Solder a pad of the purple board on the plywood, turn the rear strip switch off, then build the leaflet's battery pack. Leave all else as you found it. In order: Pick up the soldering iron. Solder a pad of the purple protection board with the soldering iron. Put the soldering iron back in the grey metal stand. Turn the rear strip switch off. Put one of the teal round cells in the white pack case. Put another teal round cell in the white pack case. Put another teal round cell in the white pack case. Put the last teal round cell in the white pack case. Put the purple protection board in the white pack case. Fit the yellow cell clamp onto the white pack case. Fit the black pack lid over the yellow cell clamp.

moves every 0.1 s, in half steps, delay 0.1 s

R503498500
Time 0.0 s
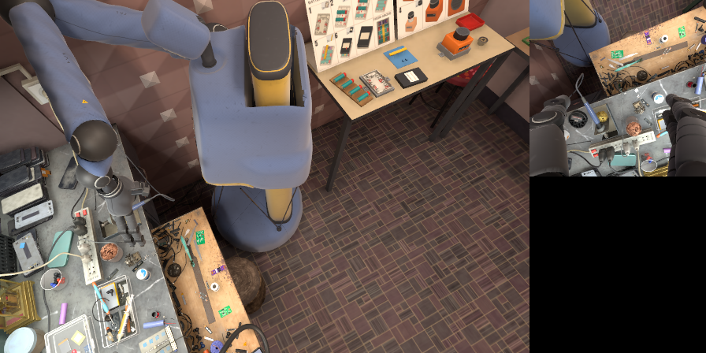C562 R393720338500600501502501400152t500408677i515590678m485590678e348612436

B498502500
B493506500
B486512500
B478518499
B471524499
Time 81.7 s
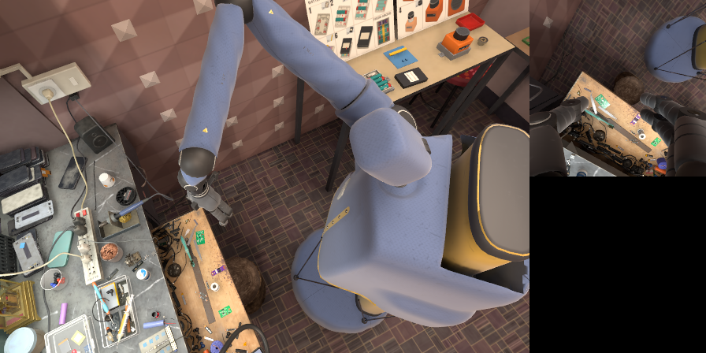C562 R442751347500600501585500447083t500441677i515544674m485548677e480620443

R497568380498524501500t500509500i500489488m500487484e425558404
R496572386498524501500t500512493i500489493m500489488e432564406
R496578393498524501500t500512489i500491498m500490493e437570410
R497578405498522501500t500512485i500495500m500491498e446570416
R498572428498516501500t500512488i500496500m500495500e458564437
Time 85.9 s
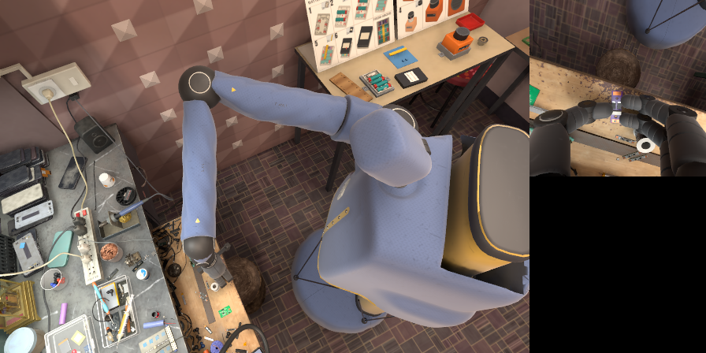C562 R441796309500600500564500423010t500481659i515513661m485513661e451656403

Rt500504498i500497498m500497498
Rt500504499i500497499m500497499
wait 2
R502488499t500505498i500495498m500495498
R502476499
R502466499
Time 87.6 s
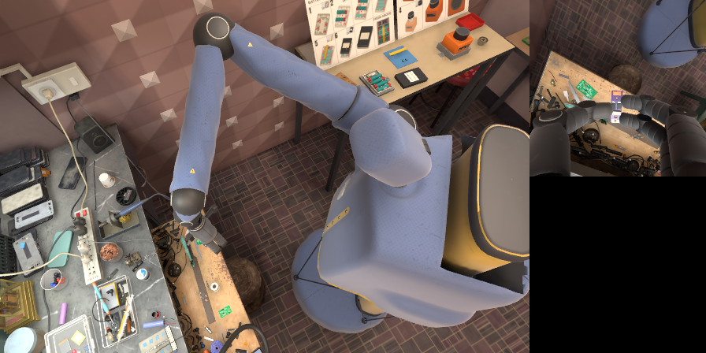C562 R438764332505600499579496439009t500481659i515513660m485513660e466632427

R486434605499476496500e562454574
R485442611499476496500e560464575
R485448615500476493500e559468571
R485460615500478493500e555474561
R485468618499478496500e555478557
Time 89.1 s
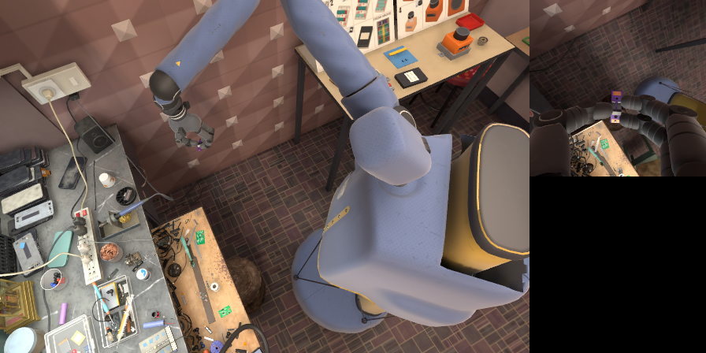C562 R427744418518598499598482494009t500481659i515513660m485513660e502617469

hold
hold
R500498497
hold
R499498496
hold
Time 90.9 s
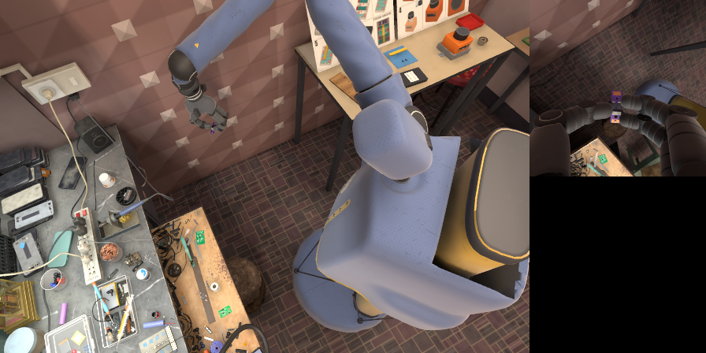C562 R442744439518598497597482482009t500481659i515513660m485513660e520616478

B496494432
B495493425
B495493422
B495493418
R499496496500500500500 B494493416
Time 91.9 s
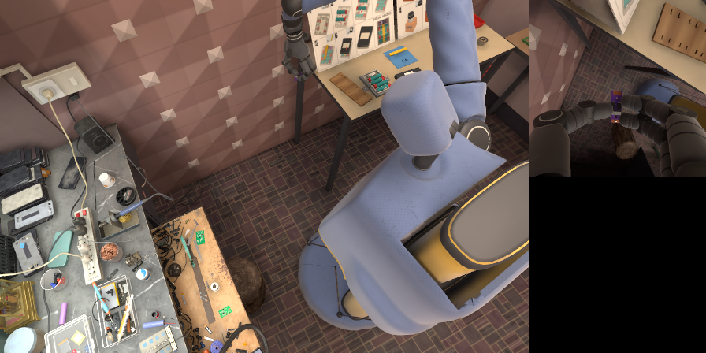C562 R532744500513598488572482433009t500481659i515513660m485513660e617616492

B495494426
B495494432
B496494437
B497495445
B497496453
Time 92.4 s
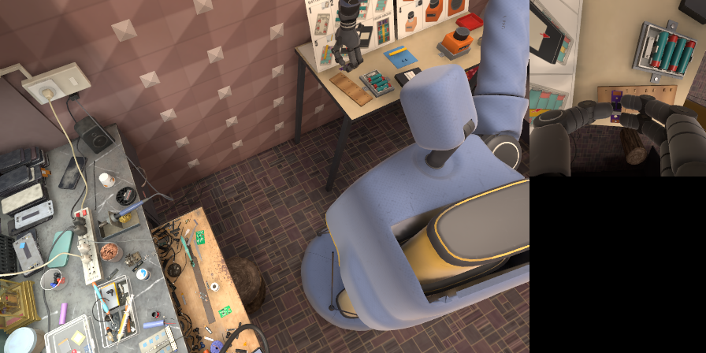C562 R581743509510598485553482417009t500481659i515513660m485513660e662616479

B497497463
B498498471
B499498481
B500499491
hold
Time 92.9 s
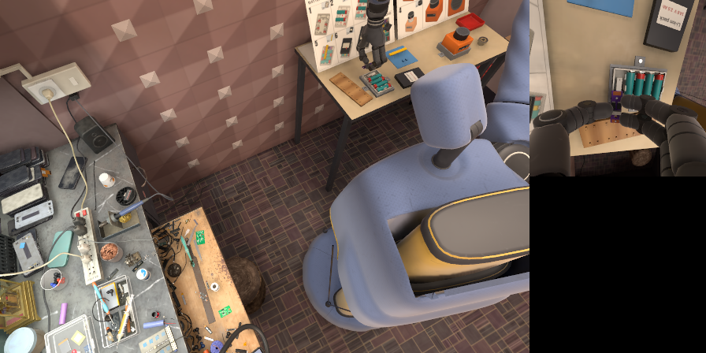C562 R602743509508598484544482412009t500481659i515513660m485513660e682616469

hold
hold
hold
hold
hold
R509508496
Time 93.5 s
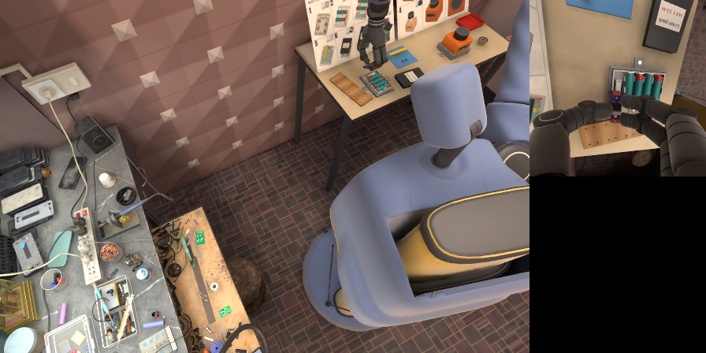C562 R602744509508598484544482412009t500481659i515513660m485513660e683616469

R520520493500502500500
R524530493500504500500
R523532494500504500500
R513530494
R504526495
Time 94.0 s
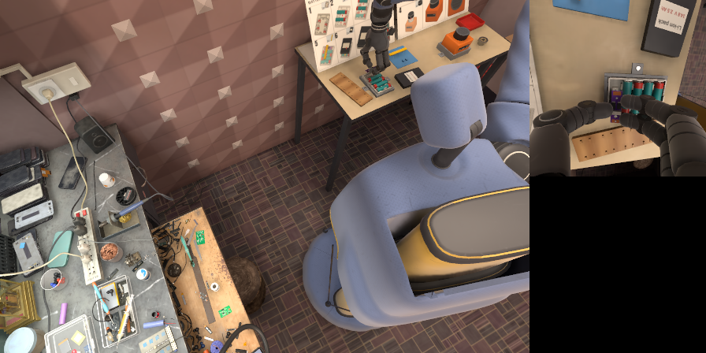C562 R607749509508598484542482411009t500481659i515513660m485513660e687620470

R499514498
hold
hold
hold
hold
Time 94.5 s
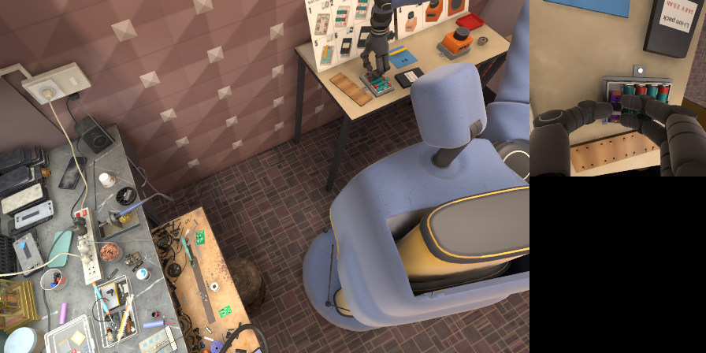C562 R607753508508598484542482411009t500481659i515513660m485513660e688622471

hold
R500498497
R503496498
hold
hold
hold
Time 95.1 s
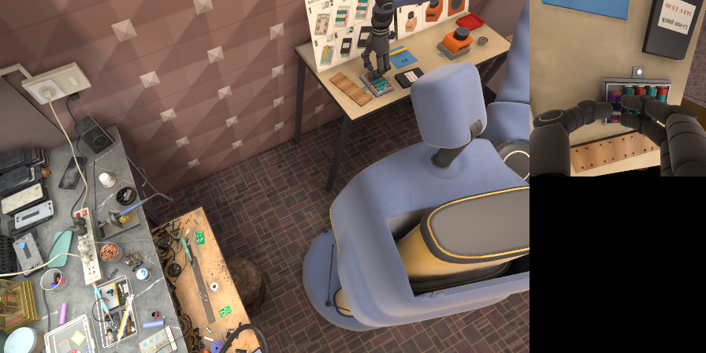C562 R608753508508598484542482411009t500481659i515513660m485513660e689622471

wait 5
R496498498
R494500499
R496500501
R497500500
R499502498
hold
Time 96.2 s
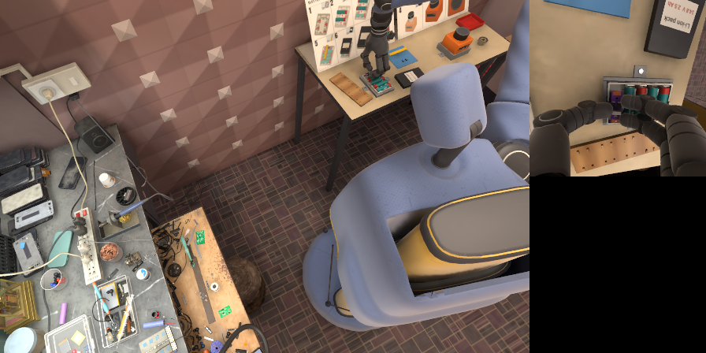C562 R607753509508598484542482411009t500481659i515513660m485513660e688622471

R499502498
R499502498
R498502497
R498502497
R499502498
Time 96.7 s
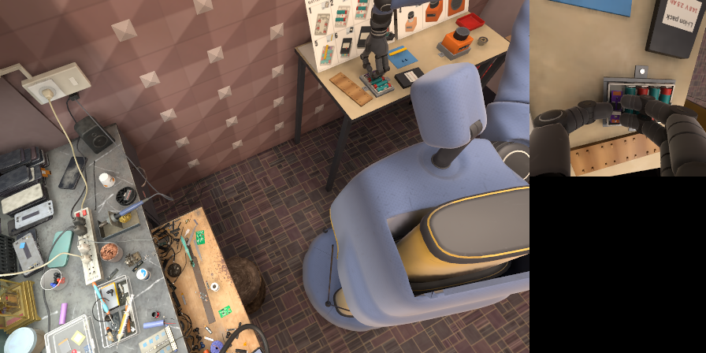C562 R607755509508598484542482411009t500481659i515513660m485513660e688623472

hold
hold
hold
Rt500503498i500497499m500498499
Rt500501500i500499500m500499500
Rt500499500i500501500m500501500
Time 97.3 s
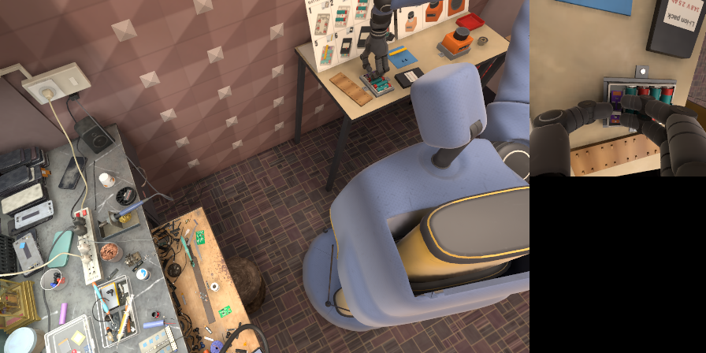C562 R607755509508598484542482411010t500481659i515513660m485513660e688623472

Rt500497500i500503500m500503500
Rt500496500i500504500m500504500
Rt500497500i500503500m500503500
Rt500498500i500502500m500502500
Ri500502500m500502500
R498492497
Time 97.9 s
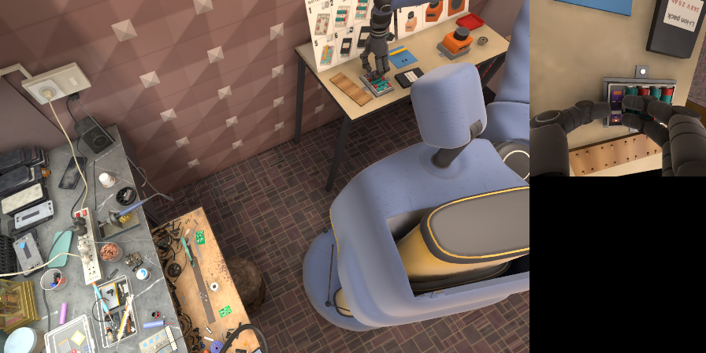C562 R607755509508598484542482411016t500478659i515516660m485517660e688623472

R498476497e500488493
R500462500t500499500i500504500m500504500e501480487
R505458504i500503500m500503500e502480486
R519466516503500500500t500501500
R540478536507502503500t500501500
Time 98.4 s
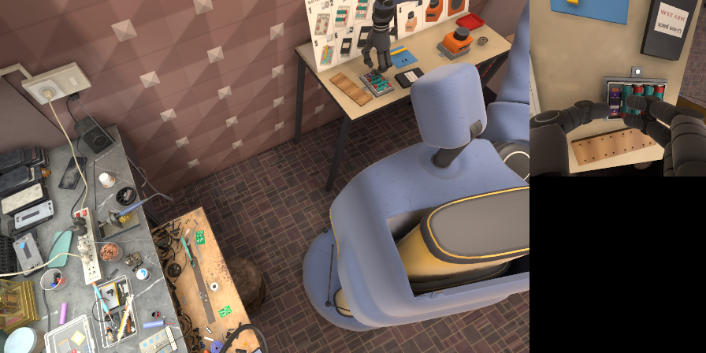C562 R608749509508598484542482411021t500477659i515520660m485520660e688620469

R562486557508502504500
R578494573511502505500e567536497
R587496583512502504500e570544499
R592498587512502504500e564534494
R587496583513502505500e548518488
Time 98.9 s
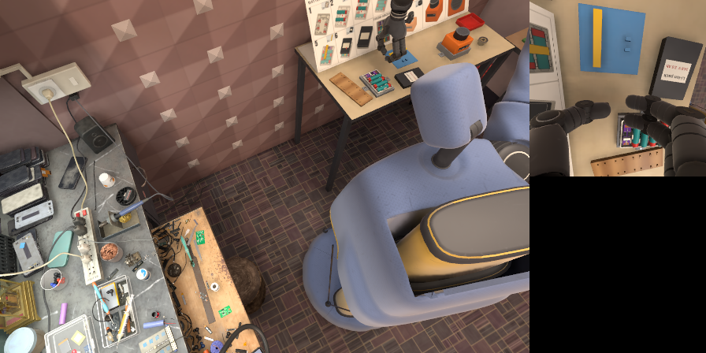C562 R626747527503600491541491409020t500478659i515521660m485521660e702624467

R584496578513502505500e553532492
R568504562511500502500e552548500
R544518538508500501500e533546509
R516524516
R501512502
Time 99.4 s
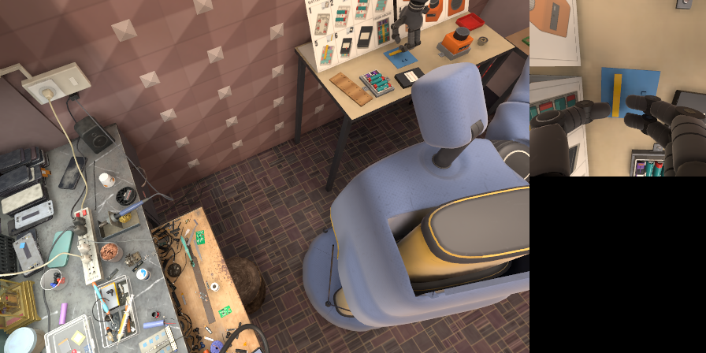C562 R643749544499600499540499409020t500478659i515521660m485521660e714632465

hold
R499496498
hold
R499498498
hold
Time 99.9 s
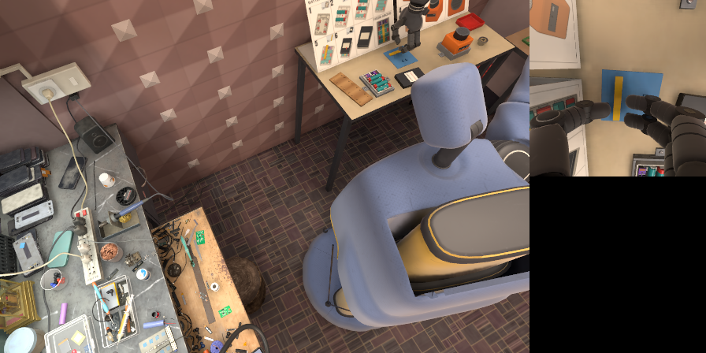C562 R644750544500600500540500409020t500478659i515521660m485521660e715633466

hold
R499512498
R499528498502502499500
R499534498
R499526498
R499514498500500500500
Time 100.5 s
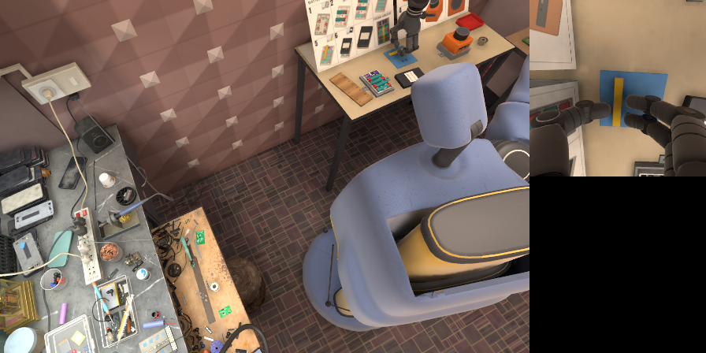C562 R644756544500600500540500408020t500478659i515521660m485521660e715636467

hold
hold
Rt500504500i500496500m500496500
Rt500505500i500495500m500495500
Ri500495500m500495500
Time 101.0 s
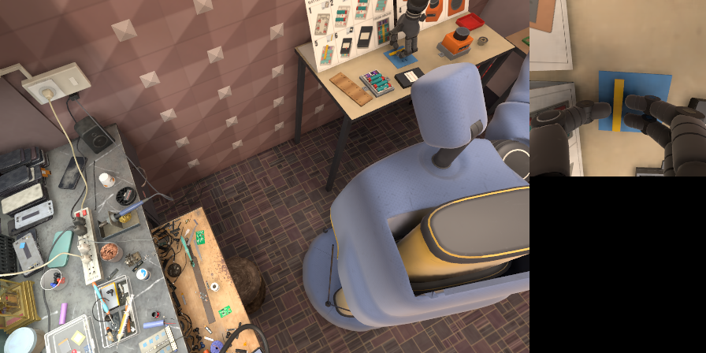C562 R644758544500600500540500408019t500479659i515520660m485520660e715637468

Rt500504500i500495500m500495500
Rt500503500i500495500m500495500
Rt500503500i500495500m500495500
Rt500501500i500495500m500495500
Rt500501499i500499499m500499499
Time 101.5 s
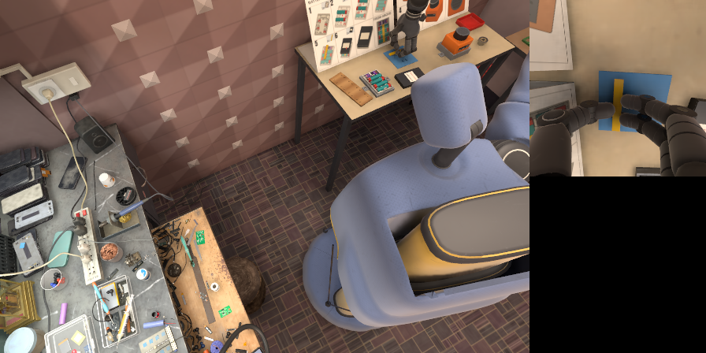C562 R644758544500600500540500408007t500484659i515513661m485513661e715637468

Rt500503497i500498497m500498497
Rt500505496i500497497m500497497
hold
Ri500495498m500496498
hold
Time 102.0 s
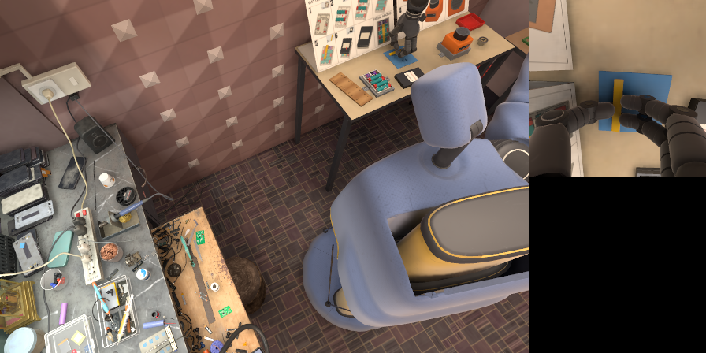C562 R644758544500600500540500408007t500484658i515513660m485513660e715637468

hold
R499480498
R499464498
R497452495
R493456490500502500500
R484462477500518500500e500486493
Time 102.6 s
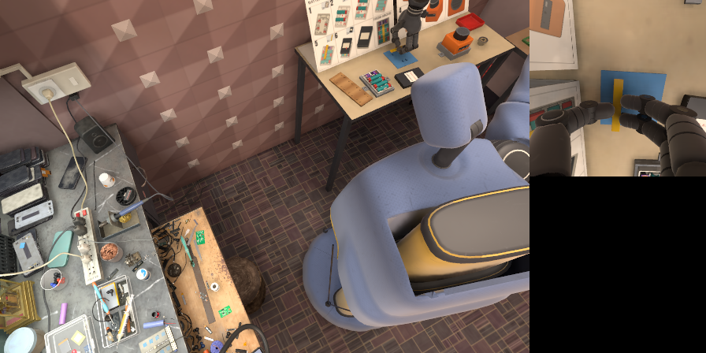C562 R644752544500600500540500408007t500484658i515513660m485513660e716634466

R474470460500538500500e507498495
R460482440499558498500e516518501
R452494424497570500500e517524503
R445498419498574501500e510518503
R444496417498574501500e505512504
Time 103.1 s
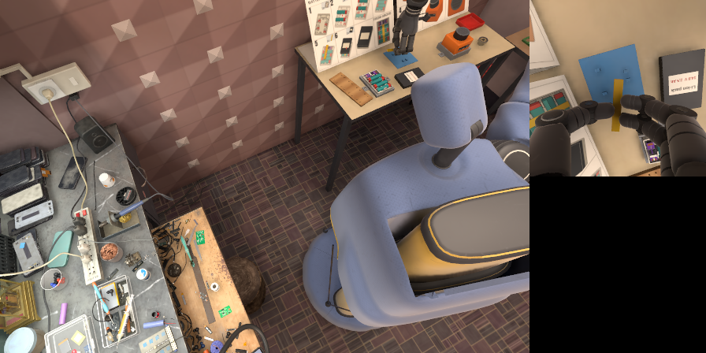C562 R636747532500600500503500400007t500484658i515513660m485513660e718634465

R444496417498574501500e502512506
R444498417498576501500e499512508
R447500417498574501500e494510509
R448498419497574500500e491508511
R445498419497576502500e486508512
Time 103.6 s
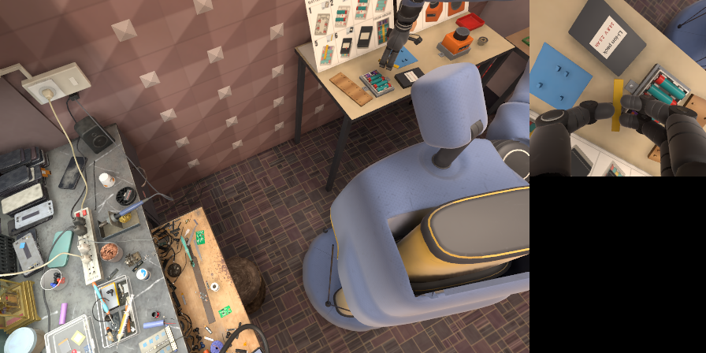C562 R623746511500600501440501420007t500484658i515513660m485513660e718636465

R448502426497568502500e484504511
R467516450498544501500e483494507
R483526475498520501500e484488501
R494520492498506501500e494492499
hold
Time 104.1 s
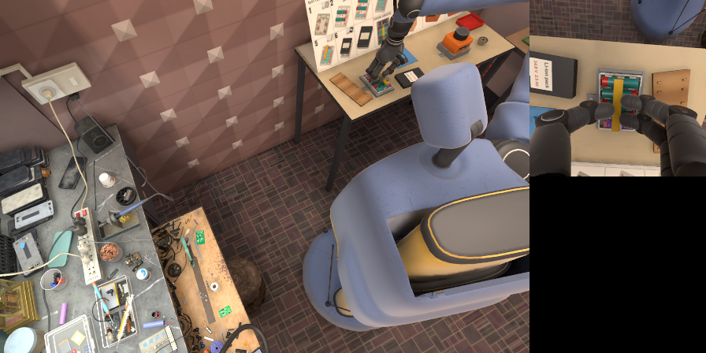C562 R613750497500600501410501457007t500484658i515513660m485513660e713634467

hold
hold
hold
Rt500507497i500494497m500494498
R498500497t500511494i500491495m500491496
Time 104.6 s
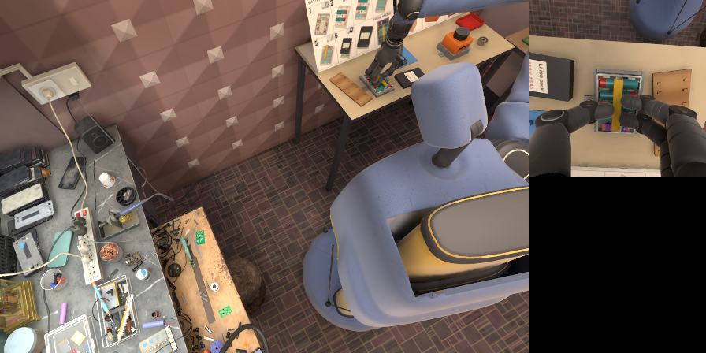C562 R613751497500600500410500457007t500484658i515513660m485513660e713633467

R498502497t500513492i500489494m500489494
R498504497t500514492i500488494
R498504497
R498506497m500489494
R499506498t500514491
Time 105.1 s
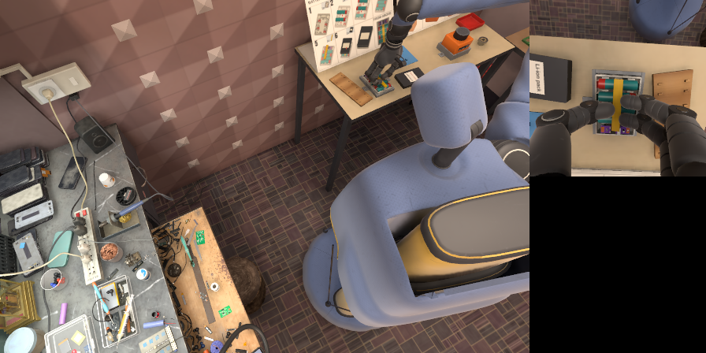C562 R613752496500600500410500457006t500484659i515513660m485513660e713634468

R499506498
R499506498
R499510498
R499512498
R499514498
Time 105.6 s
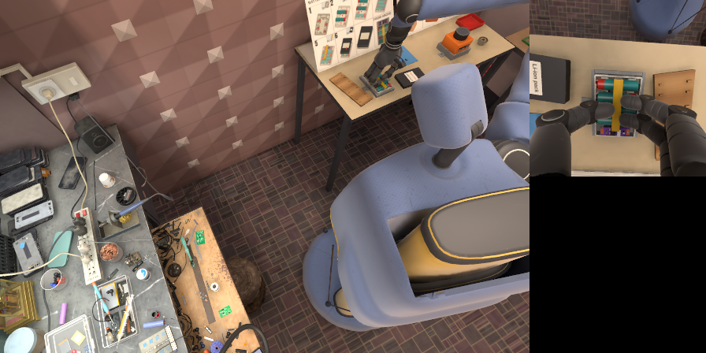C562 R613753496500600500410500457006t500484659i515513660m485513660e713635468

R499516498
hold
hold
hold
hold
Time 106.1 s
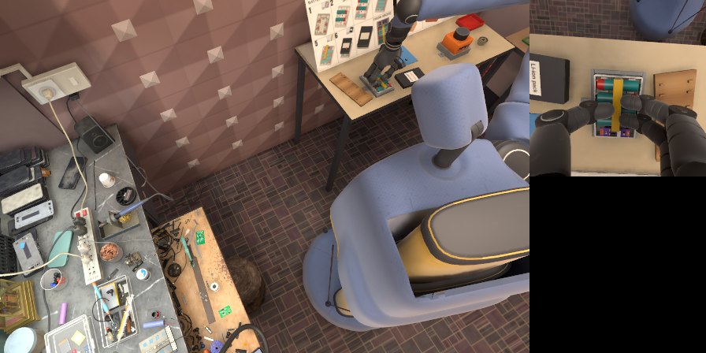C562 R613754496500600500410500457007t500484658i515513660m485513660e713635469

R499506498
R499498498
R498494497
R498492497
hold
hold
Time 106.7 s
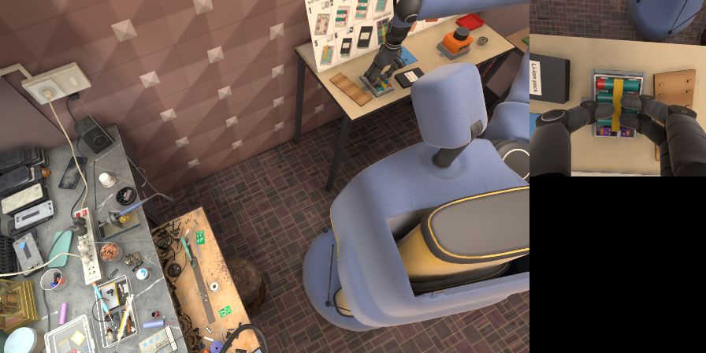C562 R612753496500600500410500457006t500484659i515513661m485513661e713635468

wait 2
Rt500507496i500494497m500494497
Rt500499500i500499500m500499500
Rt500498500i500502500m500502500
Rt500497500i500503500m500504500
Rt500496500i500505500m500505500
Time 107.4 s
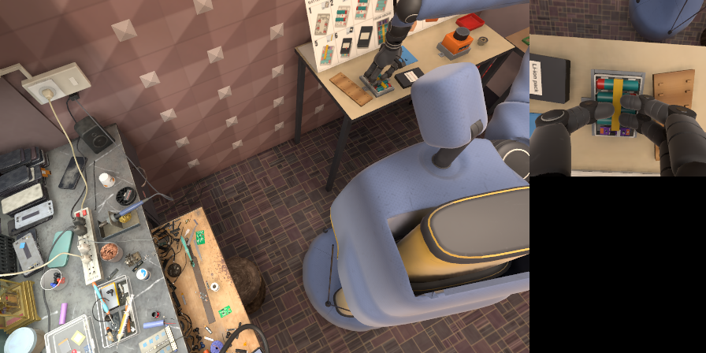C562 R612753496500600500410500457007t500483659i515513661m485513661e713635468

Ri500505500m500505500
hold
Rt500500499
Ri500501499
hold
R499486498
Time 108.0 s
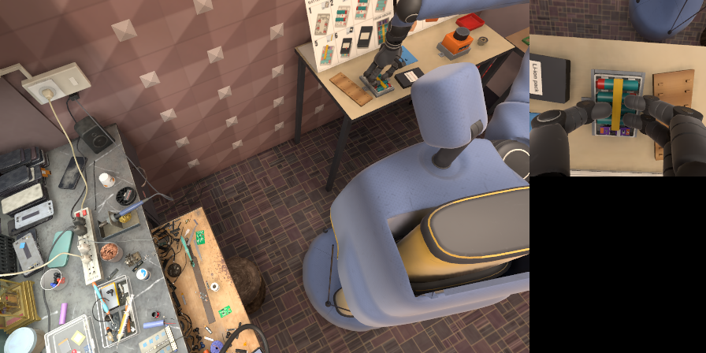C562 R612753496500600500410500457016t500480658i515519660m485519661e713635468

R499468498
R509456499500488500500t500492500i500508500m500508499e511478480
R526456502500470500500t500484501i500517501m500516500
R545468508500448500500t500482508i500524514m500524513
R561484511500430500500t500475518i500526518m500527518
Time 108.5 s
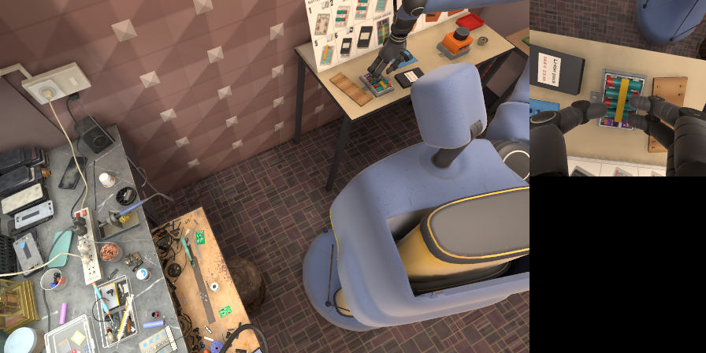C562 R616745497500600500417500445036t500470659i515529661m485528661e715631464

R571496511500418497500t500475516i500521514m500521514e552500466
R574498512502416499500i500513506m500513506e551502464
R571496511502418499500i500508502m500508502e549504466
R571496511502418499500t500498500m500505501e548508467
R571498511500416497500t500499499e543506467
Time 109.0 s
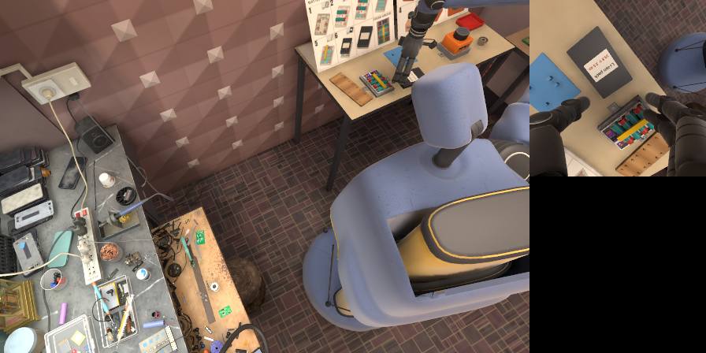C562 R635744501499600500474500403092t500442677i515556678m485556678e729631455

R570498512502418499500e543510467
R556502510502434499500t500499500
R539508507502454499500
R518510502500476497500
hold
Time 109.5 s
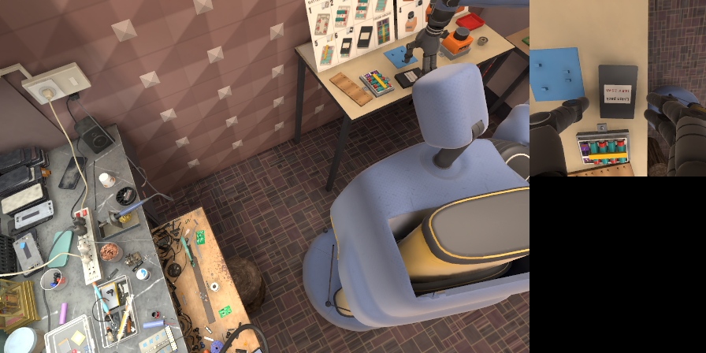C562 R649746503499600500531500405094t500441677i515557678m485557678e739633448

R499498498
hold
hold
R499510498
R500524500
R500532500
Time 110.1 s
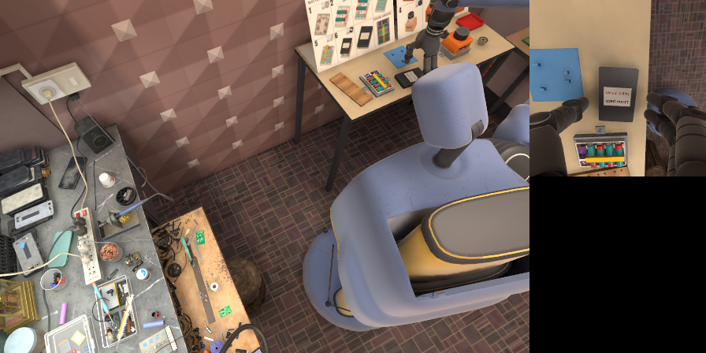C562 R650747504500600500532500405094t500441677i515557678m485557678e739634449

R500530500
R500526497e503514505
R500522497e507512503
R499512498e504510502
Re504508502
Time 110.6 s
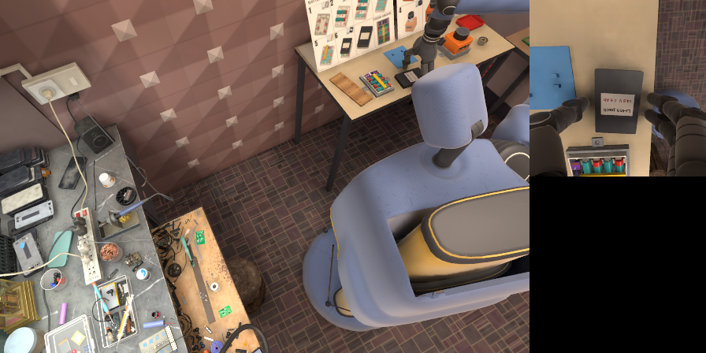C562 R650755504500600499532499405094t500441677i515557678m485557678e739637451

hold
Rt500504500i500496500m500496500
Rt500505500
Ri500496500m500495500
Rt500504500i500496500m500495500
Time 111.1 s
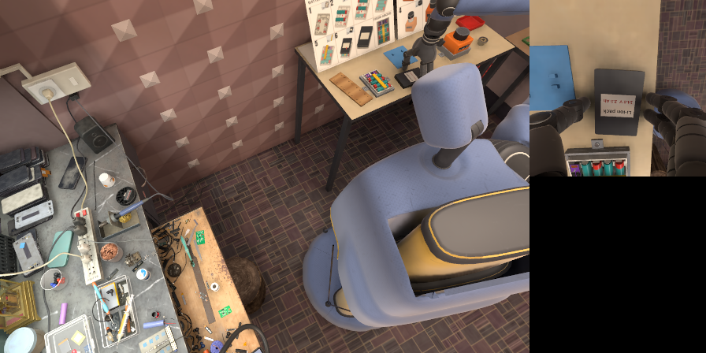C562 R650756504500600500532500405091t500442677i515556678m485556678e739638451

Rt500504500i500496500m500495500
Rt500504500i500495500m500495500
Rt500505500i500495500m500495499
Rt500505499i500495499m500495497
Rt500505497i500495496m500495495
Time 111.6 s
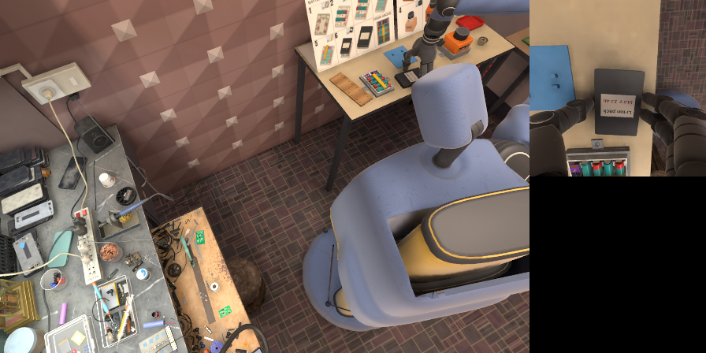C562 R650756504500600500532500405077t500449677i515549678m485548678e739638451

Rt500499500i500495495m500500501
Rt500511499i500493500m500491500
Rt500523498i500486501m500483500
Rt500533493i500479499m500476495
Ri500478497m500476495
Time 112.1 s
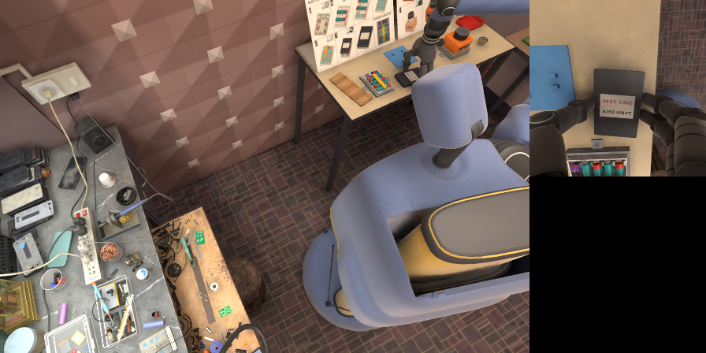C562 R650756504500600500532500405072t500452676i515546677m485546677e739638451

Rt500531493i500476496m500475492
hold
hold
R498480497
R498460497500498500500
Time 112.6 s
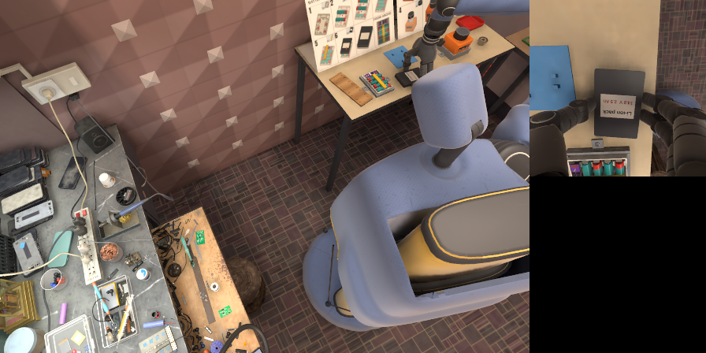C562 R650756504500600500532500405070t500453676i515546677m485546676e739638451

R493444497
R483442497500506500500e493474490
R462454495500534500500e479476505
R444470493500566500500e466484521
R431488492498582501500e460496533
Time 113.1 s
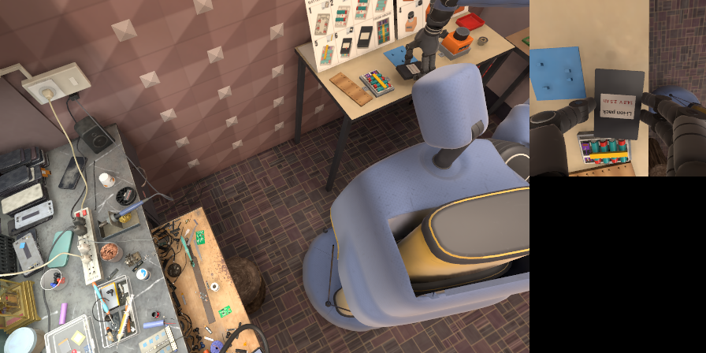C562 R646744504500600500524500403070t500453676i515546677m485546675e737632449

R425496491498584501500e453498538
R423498491500584500500e448500541
R420496490500584500500e447500540
R422496489498584501500e449504538
R422498489500584503500e449504536
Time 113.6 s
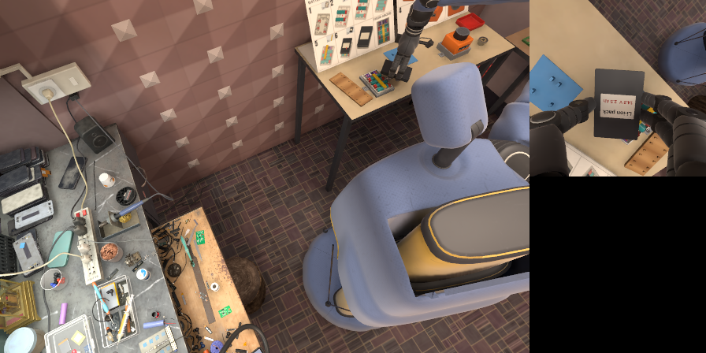C562 R628743502501600500451501413070t500453676i515546677m485546675e723630459

R423498491501582502500
R443508491500562500500
R467516494498534501500
R488516496500514503500
hold
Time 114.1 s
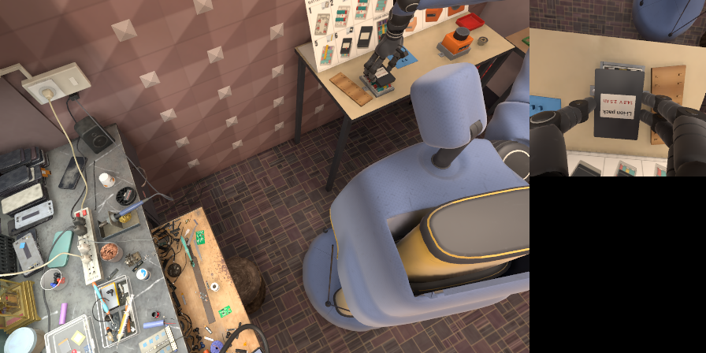C562 R612745500501600500411501455070t500453676i515546677m485546675e711631467

hold
hold
hold
R499498498
hold
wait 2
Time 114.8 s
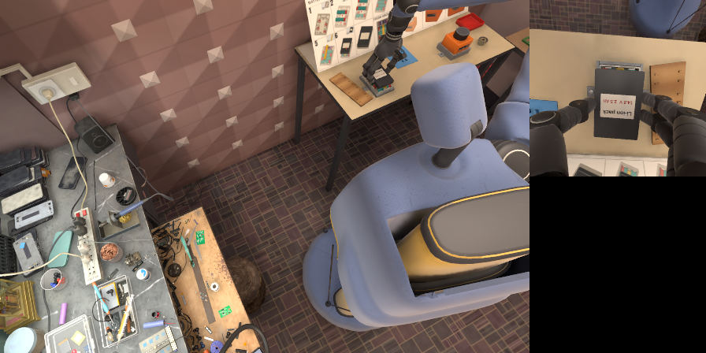C562 R611746500500600500410500457070t500453676i515546677m485546675e712632467

R499498496495500496500e484484499
R501500492488500494500e467468499
R500502493488500494500
R499506496e487492502
R500508497
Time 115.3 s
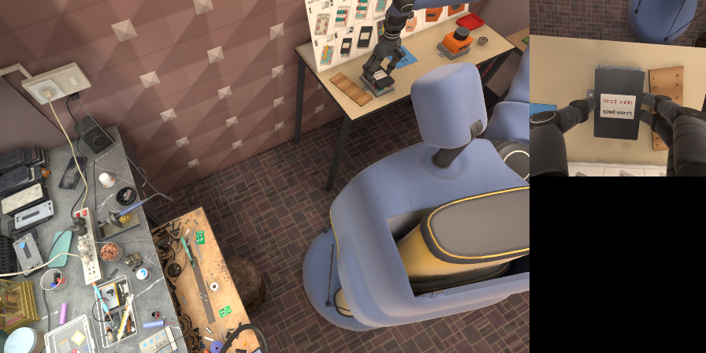C562 R612747499503600493410500457070t500453676i515546677m485546675e707627467

R500506497
R498506497
R497508500
R497508500
R499506498
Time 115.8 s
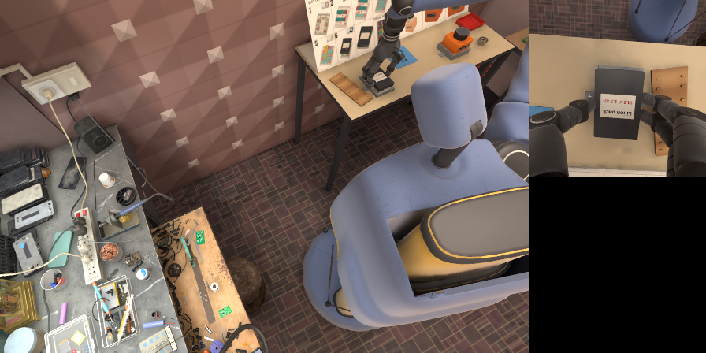C562 R612749499503600493410500457070t500453676i515546677m485546675e706628467

R499506496
R498508497
R498508497
R499508498
R499510498
